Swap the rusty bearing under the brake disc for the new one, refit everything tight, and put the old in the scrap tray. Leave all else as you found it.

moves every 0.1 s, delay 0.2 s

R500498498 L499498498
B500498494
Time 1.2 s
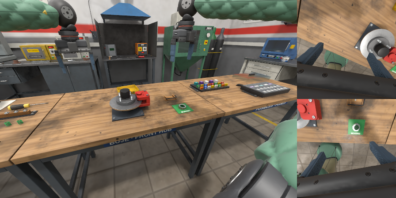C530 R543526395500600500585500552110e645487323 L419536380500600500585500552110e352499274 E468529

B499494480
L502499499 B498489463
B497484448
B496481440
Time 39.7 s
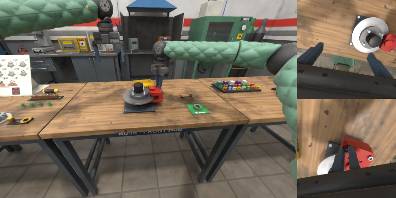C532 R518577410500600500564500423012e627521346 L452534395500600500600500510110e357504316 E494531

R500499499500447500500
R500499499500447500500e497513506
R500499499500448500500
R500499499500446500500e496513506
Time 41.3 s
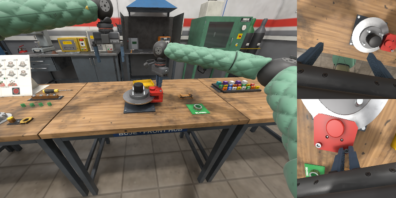C532 R518577410500600500441500581012e628534350 L452534395500600500600500510110e357504316 E494531

R500499499500447500500
R500499499500447500500
R500499499500447500500e496510504
R500499499500447500500
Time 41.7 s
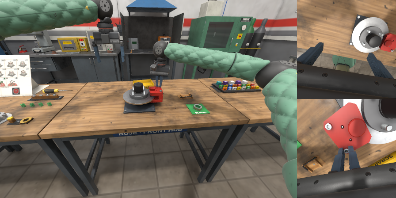C532 R518577410500600500401500516012e628537350 L452534395500600500600500510110e357504316 E494531

R500499499500450500500e495507504
R500499499500468500500
R500499499500488500500
hold
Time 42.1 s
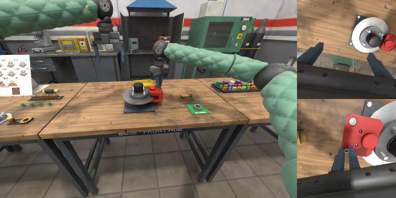C532 R518577410500600500415500447012e628540351 L452534395500600500600500510110e357504316 E494531

hold
R500499499500500500510
R500499499500500500508
hold
hold
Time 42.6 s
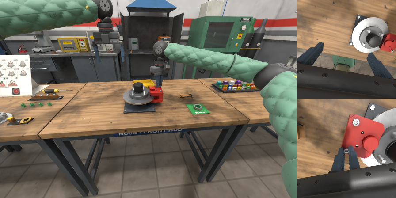C532 R518577410500600500418500443018e628540351 L452534395500600500600500510110e357504316 E494531

R500498499500504500500
R500498499500522500500
R500498499501542500500e496499502
R500498498501553500500
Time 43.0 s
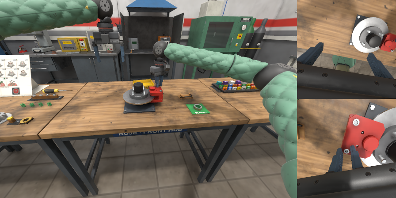C532 R518577410500600500417500445020e628540351 L452534395500600500600500510110e357504316 E494531

R500498498500555500500e495495502
R500499499500556500500
R500498500500556500500e495495502
R500499499500556500500
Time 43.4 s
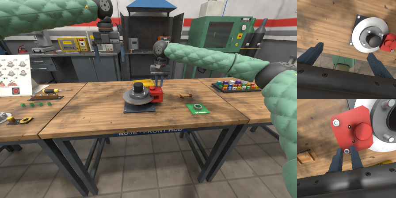C532 R518576410500600500400500510020e628538350 L452534395500600500600500510110e357504316 E494531

R500498499500556500500e497496501
R500499499500556500500
R500498499500556500500e495495502
R499499498500555500500
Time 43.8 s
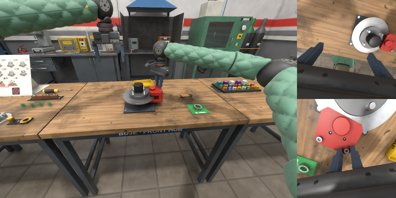C532 R518577410500600500438500579020e628535350 L452534395500600500600500510110e357504316 E494531

R499498499500554500500e495496502
R500499499500555500500
R500498499500556500500e496494501
R500498499500555500500
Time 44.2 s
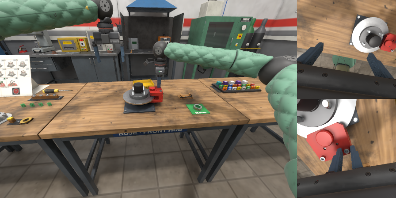C532 R518577410500600500514500599020e628532349 L452534395500600500600500510110e357504316 E494531

R500498499500555500500e495493501
R500499499500555500500
R500498499500555500500
R500498499500555500500e495494501
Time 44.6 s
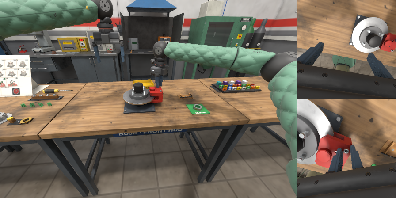C532 R518577411500600500581500558020e628528348 L452534395500600500600500510110e357504316 E494531

R500498499500556500500
R500498498500555500500e495493501
R500499498500556500500
R500498499501555500500e494492501
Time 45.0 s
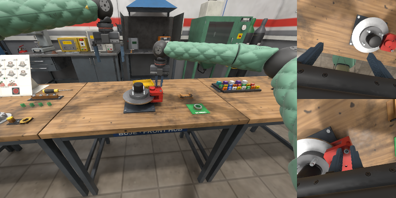C532 R518576411500600500598500482020e627524347 L452534395500600500600500510110e357504316 E494531

R500499499500555500500
R500498499500555500500e494492501
R500498499500552500500
R500498499501534500500
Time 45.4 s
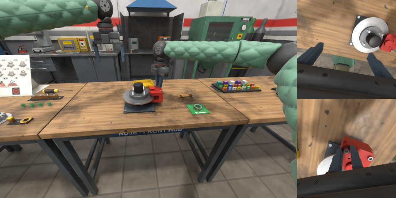C532 R518577410500600500555500416020e627520346 L452534395500600500600500510110e357504316 E494531

R500499499500513500500
R500498499500502500500
R500498499500500500480
hold
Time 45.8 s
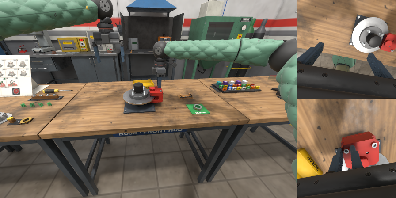C532 R518577410500600500508500400020e627518345 L452534395500600500600500510110e357504316 E494531

hold
hold
R500498499500496500500
R500498499500477500500e496508505
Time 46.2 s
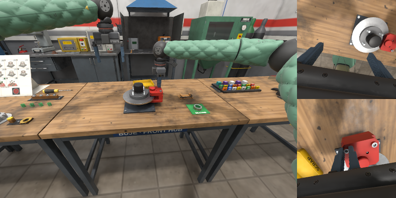C532 R518577410500600500508500400012e627518345 L452534395500600500600500510110e357504316 E494531

R500498499500457500500
R500498499500446500500e497513506
R500498499500445500500
R500498499500446500500e497513506
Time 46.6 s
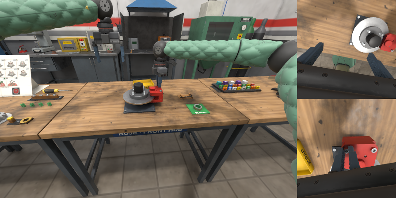C532 R518577410500600500539500408012e627519346 L452534395500600500600500510110e357504316 E494531

R500499499500446500500
R500499499500444500500e497513506
R500499499500444500500
R500499499500445500500e496512506
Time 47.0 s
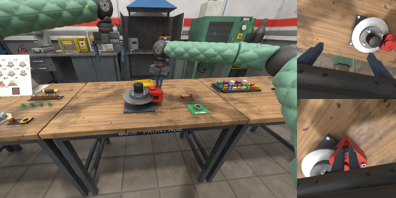C532 R518576410500600500593500463012e627523347 L452534395500600500600500510110e357504316 E494531

R500499499500444500500
R500499499500444500500e495512506
R500498499500445500500
R500498499500445500500e497513505
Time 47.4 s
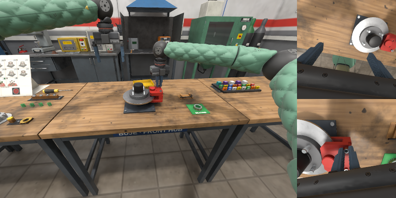C532 R518577410500600500591500542012e628528348 L452534395500600500600500510110e357504316 E494531

R500498499500444500500
R500499499500444500500e496510505
R500499499500445500500
R500499499500445500500e495510505
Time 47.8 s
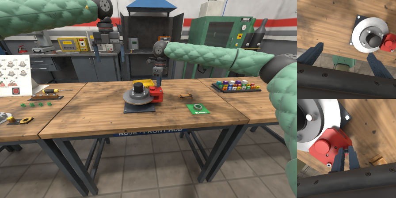C532 R518576410500600500533500594012e628532349 L452534395500600500600500510110e357504316 E494531

R500499499500445500500
R500499499500445500500e496509504
R500499499500444500500
R500499499500444500500
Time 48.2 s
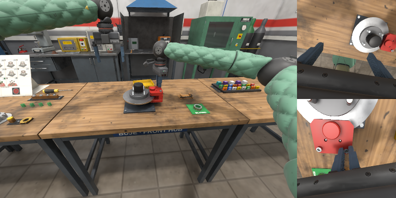C532 R518576410500600500455500589012e628534350 L452534395500600500600500510110e357504316 E494531

R500499499500445500500e496509504
R500499499500445500500
R500499499500444500500
R500499499500445500500e496509504
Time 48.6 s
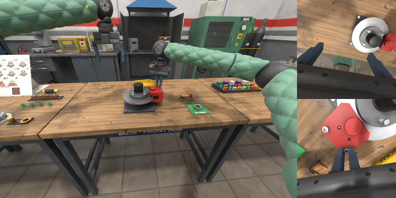C532 R518576410500600500404500529012e628537350 L452534395500600500600500510110e357504316 E494531

R500499499500449500500
R500499499500467500500
R500499499500488501500
hold
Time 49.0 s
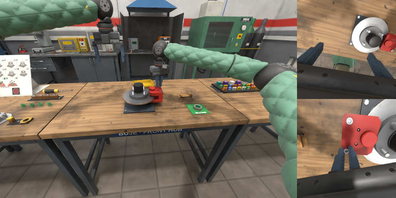C532 R518577410500600500412500452012e627540351 L452534395500600500600500510110e357504316 E494531

R500499499500500500500
R500499499500500500510
R500499499500500500508
hold
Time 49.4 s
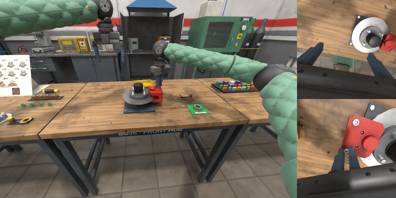C532 R518577410500600500418500443012e627541351 L452534395500600500600500510110e357504316 E494531

hold
R500498499501503500500
R500498499501522500500e496499502
R500498499500543500500
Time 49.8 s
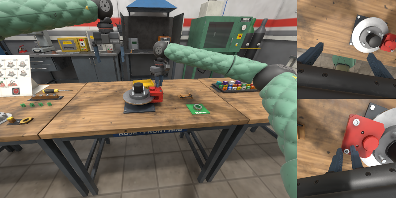C532 R518577410500600500417500444020e628541351 L452534395500600500600500510110e357504316 E494531

R500498499500554500500e495496502
R500498499500556500500
R500498498500555500500e495495502
R500498498500556500500
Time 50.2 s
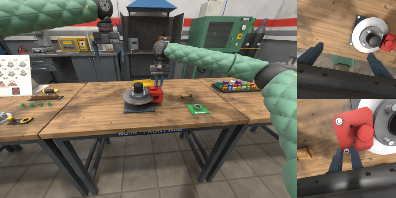C532 R518576411500600500400500500020e628538350 L452534395500600500600500510110e357503316 E494531

R499498499500556500500e495495502
R500499499500555500500
R500498499500555500500e497496501
R500499499500556500500
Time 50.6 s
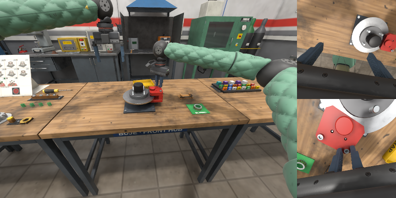C532 R518576410500600500431500572020e628536350 L452534395500600500600500510110e357504316 E494531

R500498499500555500500e495496502
R500498499500555500500
R500498499500556500500e496494501
R500499499500555500500
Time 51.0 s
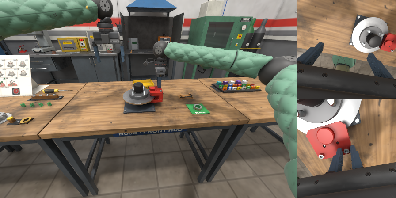C532 R518576410500600500505500600020e628533349 L452534395500600500600500510110e357504316 E494531

R500498499500555500500e494494502
R499498499500556500500
R500498499500556500500e495493501
R500499498500556500500
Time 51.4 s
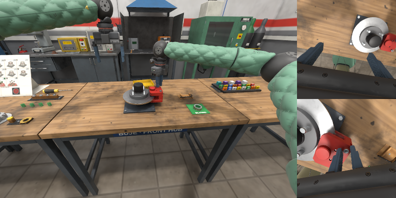C532 R518576411500600500575500566020e628529348 L452534395500600500600500510110e357504316 E494531

R500498499500556500500
R500498499500555500500e494495502
R500499499500555500500
R500499498500555500500e494492501
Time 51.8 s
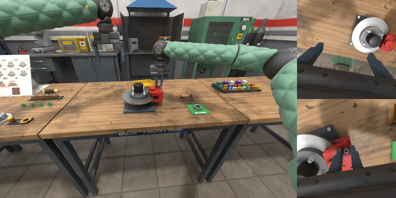C532 R518576411500600500600500492020e627526348 L452534395500600500600500510110e357504316 E494531

R500498499501556500500
R500498499501555500500e494492501
R500498499500556500500
R500498499500552500500e494493501
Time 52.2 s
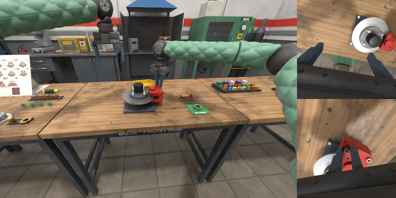C532 R518576410500600500563500422020e627521346 L452534395500600500600500510110e357504316 E494531

R500499499500533500500
R500499499500513500500
R500498499
R500498499500500500480
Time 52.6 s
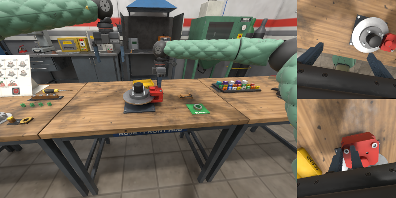C532 R518576410500600500509500400020e626517345 L452534395500600500600500510110e357504316 E494531

hold
hold
hold
R500499499501496500500
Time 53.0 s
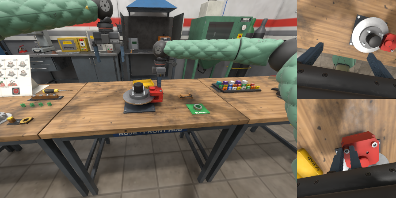C532 R518576410500600500508500400013e626517345 L452534395500600500600500510110e357504316 E494531

R500499499501477500500
R500499499500457500500e497512506
R500499499500447500500
R500499499500446500500e497515507
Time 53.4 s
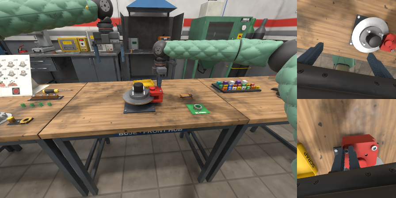C532 R518576411500600500530500405012e627518346 L452534395500600500600500510110e357504316 E494531

R500499499500446500500
R500499499500445500500e497513506
R500499499500444500500
R500499499500444500500e496512506
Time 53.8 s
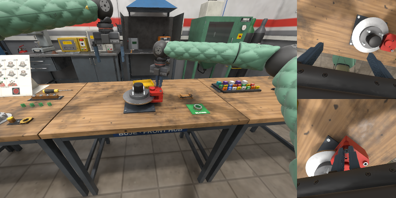C532 R518576410500600500589500454012e627523347 L452534395500600500600500510110e357504316 E494531

R500499499500445500500
R500499499500445500500e495512506
R500499499500445500500
R500499499500446500500e495512506
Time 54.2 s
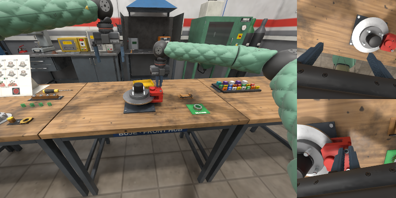C532 R518576411500600500594500533012e628527348 L452534395500600500600500510110e357504316 E494531

R500499499500444500500
R500499499500445500500e495512506
R500499499500445500500
R500499499501444500500e495510505
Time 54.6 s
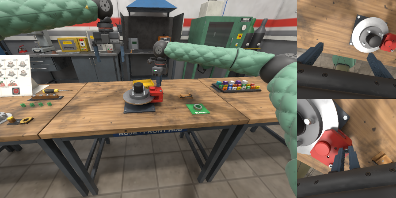C532 R518576411500600500542500591012e628530349 L452534395500600500600500510110e357504316 E494531

R500499499501445500500
R501499499500445500500e495509505
R500499499500446500500
R500499499501444500500
